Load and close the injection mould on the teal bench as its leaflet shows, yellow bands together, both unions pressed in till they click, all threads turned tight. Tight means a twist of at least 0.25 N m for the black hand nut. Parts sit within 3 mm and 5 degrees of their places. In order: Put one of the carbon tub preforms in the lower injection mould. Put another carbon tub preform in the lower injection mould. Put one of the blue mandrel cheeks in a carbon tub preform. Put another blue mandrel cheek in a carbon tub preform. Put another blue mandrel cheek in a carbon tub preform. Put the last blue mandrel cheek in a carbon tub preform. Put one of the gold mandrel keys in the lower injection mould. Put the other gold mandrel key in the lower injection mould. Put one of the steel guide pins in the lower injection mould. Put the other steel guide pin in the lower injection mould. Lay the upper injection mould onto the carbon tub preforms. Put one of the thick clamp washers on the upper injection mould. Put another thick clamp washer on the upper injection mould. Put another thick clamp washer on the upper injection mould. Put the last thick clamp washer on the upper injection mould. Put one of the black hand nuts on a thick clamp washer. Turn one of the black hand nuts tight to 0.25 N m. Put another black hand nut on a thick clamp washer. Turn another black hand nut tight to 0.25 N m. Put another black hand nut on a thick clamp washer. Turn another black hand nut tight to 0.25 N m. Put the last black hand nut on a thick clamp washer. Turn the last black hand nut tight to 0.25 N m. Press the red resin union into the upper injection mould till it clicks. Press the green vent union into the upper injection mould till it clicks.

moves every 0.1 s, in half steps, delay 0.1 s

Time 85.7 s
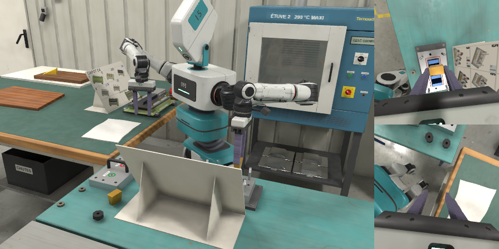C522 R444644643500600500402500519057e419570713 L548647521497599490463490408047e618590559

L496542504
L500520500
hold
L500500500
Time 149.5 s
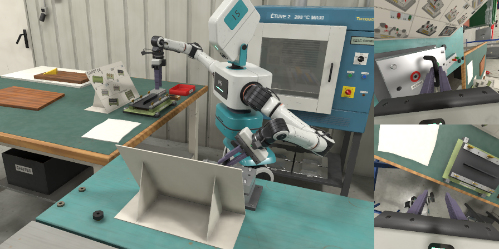C522 R458630721500600501515499599057e512583770 L534654528434569529436428526014e635638547

L502488500
L504488500
hold
L506488500
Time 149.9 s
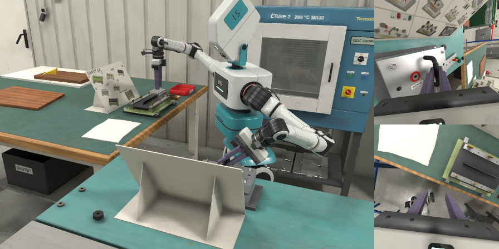C522 R458630721500600501515499599057e512583770 L534654528434569529436427525014e635638547

hold
L506490500
L504490500
L502492502
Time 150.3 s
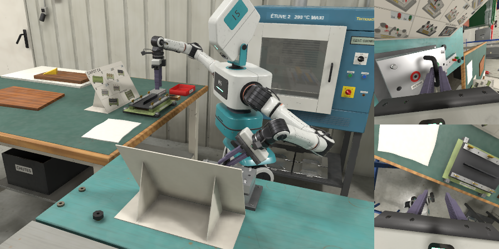C522 R458630721500600501515499599057e512583770 L534654528433568529436427525014e635638548

L502498502
L502500502
L504496502
hold
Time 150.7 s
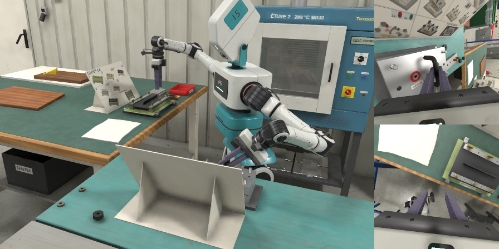C522 R459630721500600501515499599057e512583770 L534656528434569529436427525014e635638548

hold
hold
L500498502500500500520
hold
hold
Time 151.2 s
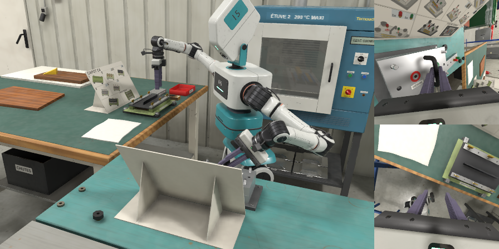C522 R459630721500600501515500599057e512583770 L534656528433568529436427525014e635638548

hold
hold
L502504500
L508494496
